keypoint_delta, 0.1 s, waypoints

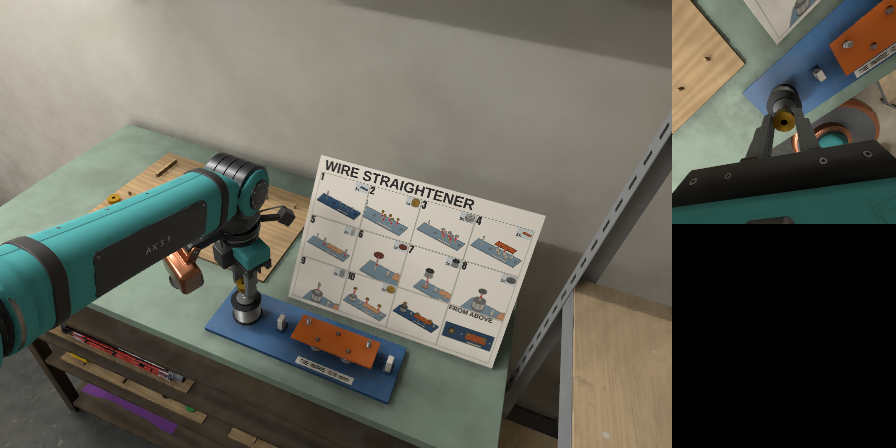R -125 655 559, 0 100 0, 67 0 -74, 28. Camera 763, 4 67 74, 100 -7 0

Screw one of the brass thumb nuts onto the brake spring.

R500501500526500504473500497
